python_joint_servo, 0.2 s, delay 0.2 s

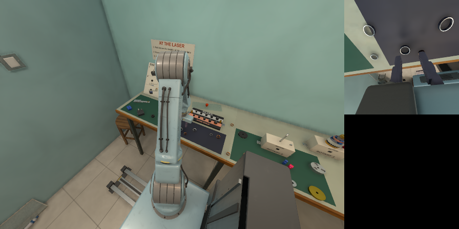R joints 64 28 -10 122 -1 36 1, 193 -396 56, 0 0 -100, -100 1 0, 34. Torso joints 504. Base. Camera -19 113 648, 36 -64 -68, -87 -49 0
arm.servo_j([1.113, 0.487, -0.169, 2.130, -0.009, 0.627, 0.024])
arm.gripper.move(0.034)
torso.move(0.504)
base.move(0.000, 0.000, 0.000)

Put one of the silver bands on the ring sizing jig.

arm.servo_j([1.095, 0.516, -0.157, 2.152, 0.021, 0.570, 0.053])
